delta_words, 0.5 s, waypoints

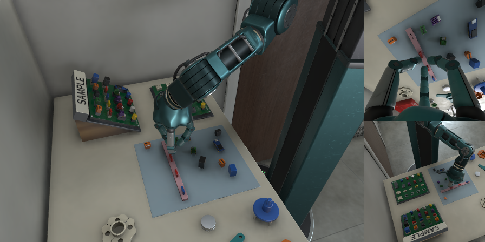R -23 536 504, 0 100 1, 80 0 -59, 15, tips 0 -16 153, 14 8 153, -14 8 152. Base. Camera 1370, 0 67 74, 100 0 0

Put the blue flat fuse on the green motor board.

R right 33 down 12 near 122 tipnear 1 ccw 24t500500500i500500500m500500500 B500500500
